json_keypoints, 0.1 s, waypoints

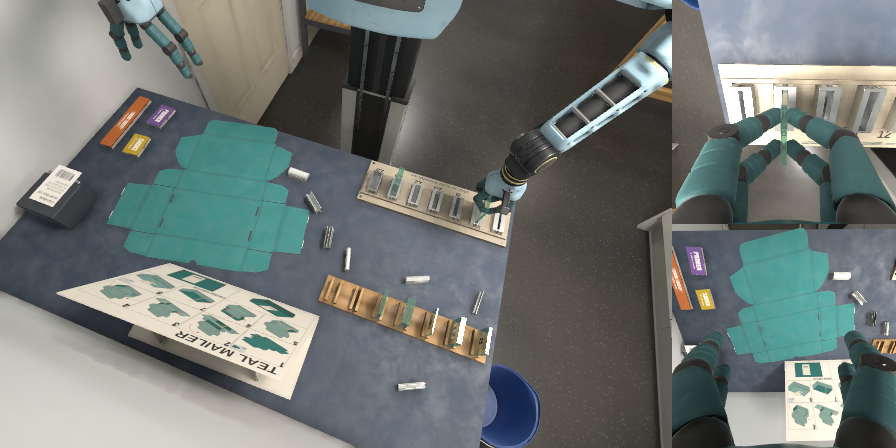R 333 -340 410, 0 0 -100, 0 100 0, 112, tips 19 -66 131, 19 66 131, -19 66 131, -19 -66 131. L 205 393 98, -4 1 -100, 0 -100 -1, 0, tips 19 8 130, 19 -8 130, -19 -8 131, -19 8 130. Base. Camera 736 154 830, -41 -14 -90, -35 94 2
{"right": {"points": [332.8, -339.8, 530.2, 332.6, -405.7, 410.2, 332.6, -274.0, 410.2], "thumb": [18.6, -65.9, 131.1], "index": [18.6, 65.8, 131.2], "middle": [-18.6, 65.7, 131.2], "ring": [-18.6, -65.7, 131.2]}, "left": {"points": [209.4, 391.2, 217.8, 204.7, 382.8, 97.8, 204.7, 402.8, 98.0], "thumb": [18.7, 8.2, 130.1], "index": [18.6, -7.9, 130.4], "middle": [-18.6, -7.8, 130.8], "ring": [-18.6, 8.1, 130.5]}, "base": [0.0, 0.0, 0.000]}

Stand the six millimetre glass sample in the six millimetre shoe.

{"right": {"points": [332.6, -339.8, 530.2, 332.5, -405.6, 410.2, 332.5, -273.9, 410.3], "index": [18.6, 65.7, 131.2]}, "left": {"points": [202.4, 390.5, 204.0, 201.8, 382.5, 83.8, 201.7, 402.5, 84.1], "thumb": [18.7, -7.0, 122.8], "index": [18.6, 18.6, 114.4], "middle": [-18.6, 18.7, 113.9], "ring": [-18.6, -17.6, 114.3]}, "base": [0.4, -0.2, 0.000]}
